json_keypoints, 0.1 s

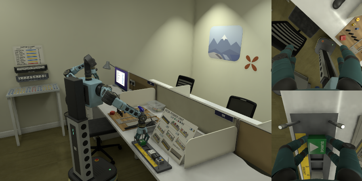R 125 -614 791, 0 0 -100, 94 -35 0, 38, tips 19 -27 130, 19 27 131, -19 27 131, -19 -27 131. L 308 323 1126, 0 0 -100, 34 -94 0, 112, tips 19 66 131, 19 -66 131, -19 -66 131, -19 66 131. Base. Camera -956 -1637 1672, 68 68 -28, 70 -71 -2
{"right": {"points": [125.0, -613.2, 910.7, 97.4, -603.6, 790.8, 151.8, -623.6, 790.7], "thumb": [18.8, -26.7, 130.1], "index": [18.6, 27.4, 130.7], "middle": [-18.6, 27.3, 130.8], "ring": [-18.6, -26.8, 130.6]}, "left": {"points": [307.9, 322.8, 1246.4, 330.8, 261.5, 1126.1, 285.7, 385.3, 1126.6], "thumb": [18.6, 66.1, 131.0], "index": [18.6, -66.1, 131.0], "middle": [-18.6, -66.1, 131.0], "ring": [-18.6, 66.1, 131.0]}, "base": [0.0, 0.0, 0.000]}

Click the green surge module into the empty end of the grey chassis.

{"right": {"points": [125.0, -612.8, 899.8, 104.1, -605.1, 779.9, 144.8, -620.0, 779.7], "thumb": [18.9, -0.6, 121.0], "index": [18.6, -15.4, 107.8], "middle": [-18.6, -15.4, 108.0], "ring": [-18.6, 14.4, 109.1]}, "left": {"points": [308.4, 321.7, 1246.8, 331.0, 260.4, 1126.5, 286.0, 384.1, 1127.1]}, "base": [0.1, 0.1, 0.000]}
